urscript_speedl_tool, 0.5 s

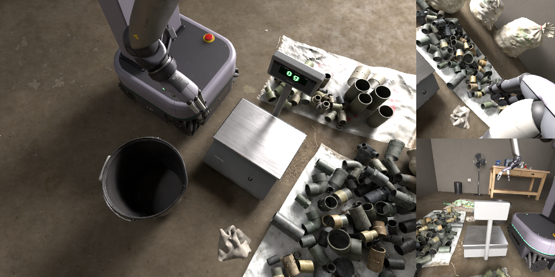R -54 604 343, 0 100 0, 82 0 -57, 81, tips 13 -10 103, 18 89 104, 3 90 105, -11 90 102. Camera 1136, -1 93 38, 100 1 0

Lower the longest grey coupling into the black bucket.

speedl(in_tool([-0.003, 0.064, -0.005, 0.00, 0.10, 0.24]), a=5)
rq_move(18)
set_thumb([0.000, 0.018, 0.005])
set_index([0.000, -0.013, 0.003])
set_middle([0.000, -0.005, 0.000])
set_ring([0.000, -0.010, 0.000])
